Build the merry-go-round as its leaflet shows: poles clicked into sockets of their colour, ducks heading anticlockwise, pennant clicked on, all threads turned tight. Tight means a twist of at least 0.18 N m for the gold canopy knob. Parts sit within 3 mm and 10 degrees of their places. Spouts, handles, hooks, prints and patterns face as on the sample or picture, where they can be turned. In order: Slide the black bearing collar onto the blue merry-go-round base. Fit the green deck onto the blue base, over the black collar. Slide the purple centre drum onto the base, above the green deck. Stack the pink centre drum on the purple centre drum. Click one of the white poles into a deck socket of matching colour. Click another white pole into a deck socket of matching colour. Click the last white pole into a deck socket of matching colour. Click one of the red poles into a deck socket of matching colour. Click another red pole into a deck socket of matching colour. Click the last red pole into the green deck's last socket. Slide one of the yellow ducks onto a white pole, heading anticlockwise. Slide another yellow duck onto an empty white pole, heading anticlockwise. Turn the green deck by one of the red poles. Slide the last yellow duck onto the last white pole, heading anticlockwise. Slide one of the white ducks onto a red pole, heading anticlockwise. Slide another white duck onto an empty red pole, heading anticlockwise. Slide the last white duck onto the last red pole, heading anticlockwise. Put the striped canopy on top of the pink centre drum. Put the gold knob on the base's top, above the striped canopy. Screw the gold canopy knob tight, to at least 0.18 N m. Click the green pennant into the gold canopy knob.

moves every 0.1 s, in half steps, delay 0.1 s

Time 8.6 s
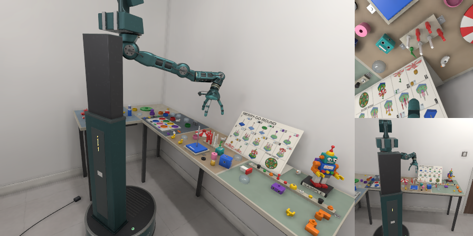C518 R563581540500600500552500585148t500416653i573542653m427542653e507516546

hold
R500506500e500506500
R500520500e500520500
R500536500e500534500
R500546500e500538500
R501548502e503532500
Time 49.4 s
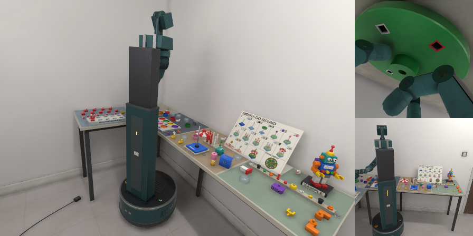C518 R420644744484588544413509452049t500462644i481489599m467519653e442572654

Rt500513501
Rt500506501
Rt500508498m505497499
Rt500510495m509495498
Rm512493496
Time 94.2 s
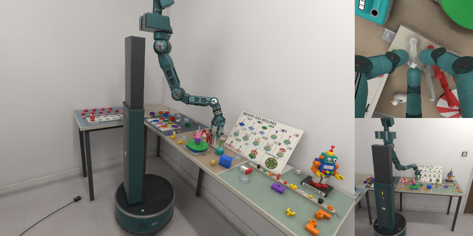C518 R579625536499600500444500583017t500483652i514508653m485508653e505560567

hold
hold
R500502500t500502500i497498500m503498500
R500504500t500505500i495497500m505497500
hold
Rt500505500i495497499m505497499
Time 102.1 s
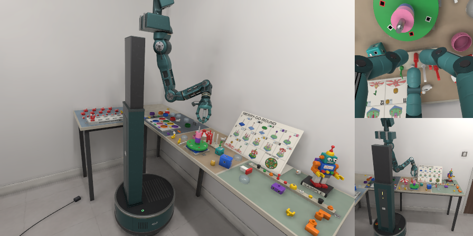C518 R549595533501600499511500599017t500483652i515508652m485508652e494564568

R477496517
hold
R500500500
hold
R500500500
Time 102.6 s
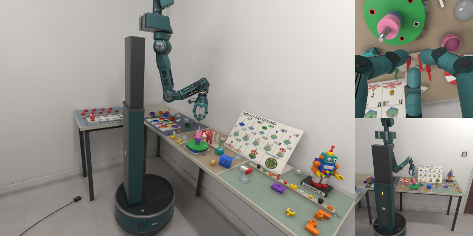C518 R545593536500600500513500599017t500483652i515508652m485508652e490565570

B500500503
B499500510
B499500518
B498500525
B498500532
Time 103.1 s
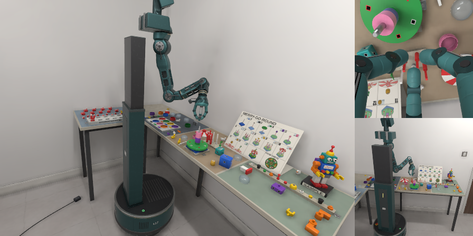C518 R546594539500600500510500600017t500483652i515508652m485508652e490565571

R499500502 B497500538
B497500544
B497500550
B496500556
B495500561
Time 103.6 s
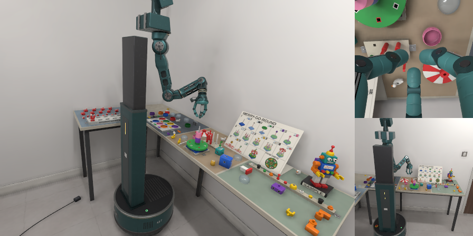C518 R548594556500600500491500600017t500483652i515508652m485508652e487565577

B495500566
R499500502 B496500570
B495500574
B494500577
B494500580
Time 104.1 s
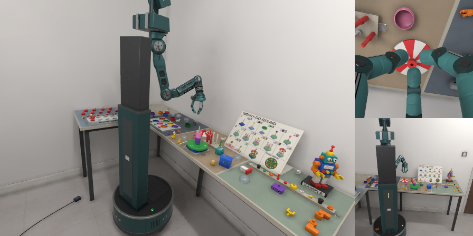C518 R545594578500600500468500595017t500483652i515508652m485508652e482565583

B495500583
R500498500 B494499584
B494499584
B494499584
B494499584
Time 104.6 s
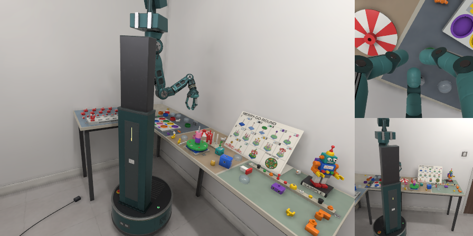C518 R535593604500600500440500580017t500483652i515508652m485508652e474565590

B494499583
B495499581
B495499579
B494499576
B495500572
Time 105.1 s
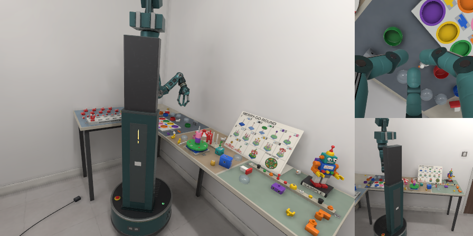C518 R517593626500600500419500558017t500483652i515508652m485508652e463565594

B495500567
B496500564
B496500559
B496500553
B496500547
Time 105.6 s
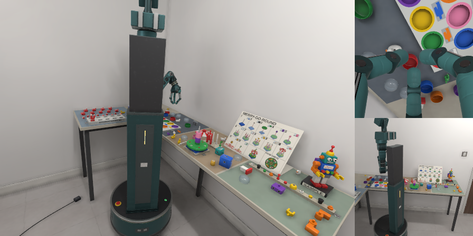C518 R499593639500600500407500537017t500483652i515508652m485508652e454565594

R502500498 B497500542
B498500536
B498500528
B499500521
B499500514
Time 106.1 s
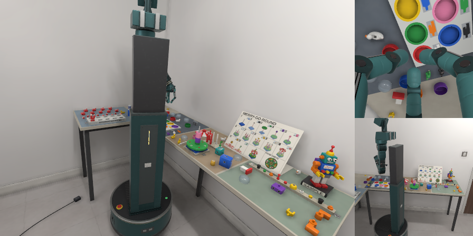C518 R488593643500600500403500523017t500483652i515508652m485508652e449565593

B500500507
B497500501
B490500497
R502500499 B479500494
B469500492
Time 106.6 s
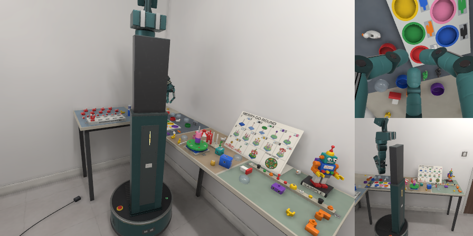C518 R487594642500600499402500522017t500483652i515508652m485508652e449565591

B460500490
B452500488
B445501486
B440501484
B436501484
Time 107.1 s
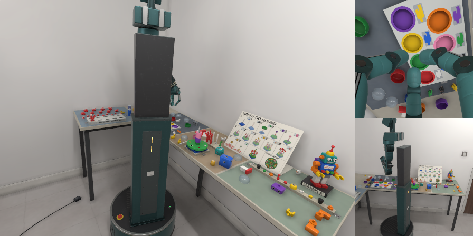C518 R500594616500600500404500526017t500483652i515508652m485508652e458565570

B433501485
B432501484
B433501484
B436501484
R498500502 B440501485
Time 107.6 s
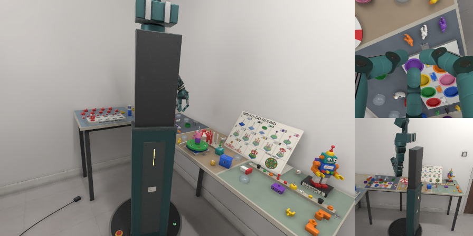C518 R516593578500600500405500532017t500483652i515508652m485508652e471565535

B446501487
B453500489
B461500491
B470500492
B479500494
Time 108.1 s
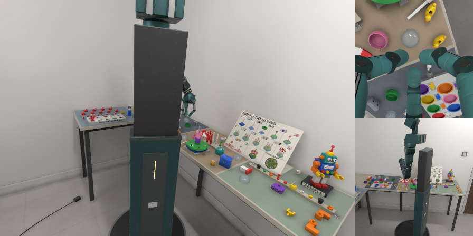C518 R526593548500600500407500537017t500483652i515508652m485508652e480565504

B490500497
hold
hold
hold
hold
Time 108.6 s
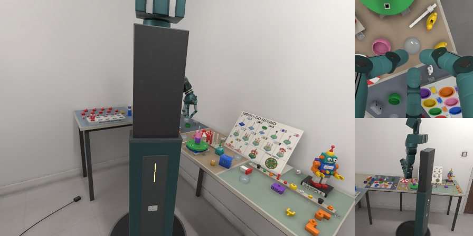C518 R526594547500600500407500537017t500483652i515508652m485508652e480565502

hold
hold
hold
hold
hold
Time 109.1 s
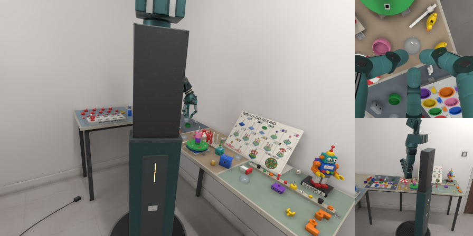C518 R526593546500600500407500537017t500483652i515508652m485508652e480565502

hold
R500504498
R500518498e500518500
R500536500e500536500
R500548502e500544498
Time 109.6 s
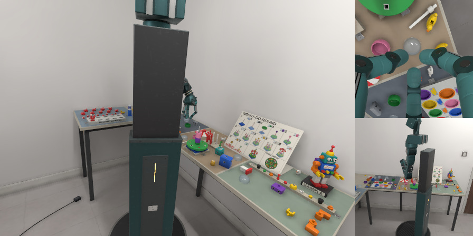C518 R526598546500600500407500537017t500483652i515508652m485508652e480569501

R500550502e498542498
R500546500e498542498
R500534498e502540502
R500516498e504530504
hold
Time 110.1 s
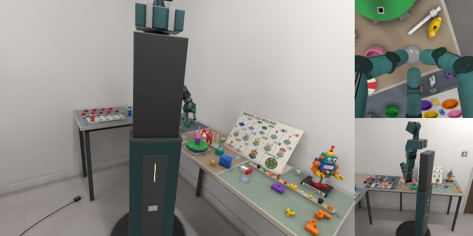C518 R526608546500600500407500537017t500483652i515508652m485508652e480578501

hold
hold
hold
R507492517506504499500t500498500i501501500m499501500
R515484536514508497500t500493500i506504500m494504500
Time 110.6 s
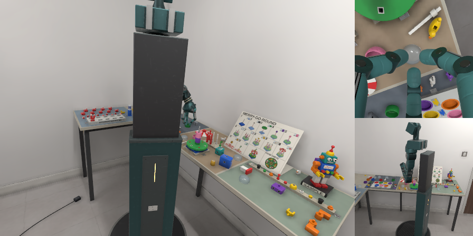C518 R527608546500600500407500537017t500483652i515508652m485508652e480580502

R518484548522514498500t500492500i507504500m493504500
R517486554530522501500
R517490554534528503500
R517492552534530505500
R516492548534530505500
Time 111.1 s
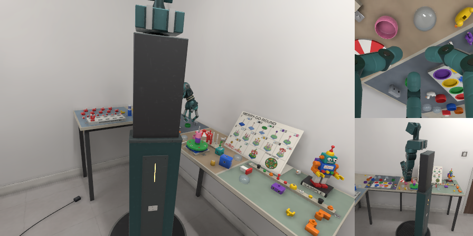C518 R531604561502597525416488553033t500475652i521512652m479512652e484578506

R516492546533532507500
R516494542531534509500
R518494540531536509500
R519492534529536511500
R519492530529536513500
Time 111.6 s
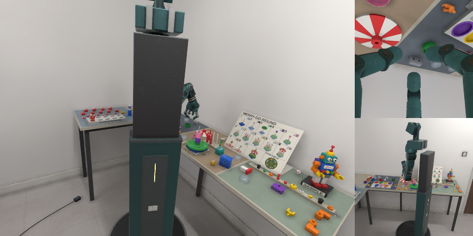C518 R536602573508586551438464569033t500475652i522512652m478512652e487577508

R520494526527538513500
R520496524525538512500
R520496520525538514500
R521496516523538514500
R521498510521538516500
